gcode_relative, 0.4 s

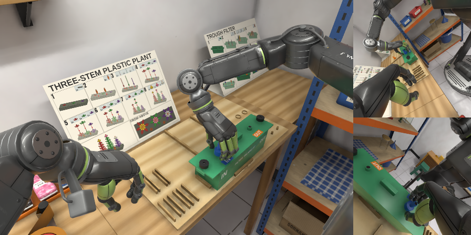R 406 -140 119, -1 0 -100, -98 -22 1, 34, tips 15 22 124, 21 71 126, 4 72 125, -13 71 121, -28 73 109. L 388 185 201, -1 0 -100, -1 100 0, 20, tips 15 -30 124, 24 -64 126, 6 -65 126, -10 -40 66, -21 -39 60. Base. Camera 110 300 614, 59 -54 -60, -67 -74 0

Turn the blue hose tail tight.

T1 G91 G1 X1.1 Y1.5 Z-3.4 A0.3 B0.1 C33.0 S34.1
T2 G91 G1 X0.0 Y0.0 Z0.0 A0.0 B0.0 C0.0 S19.5
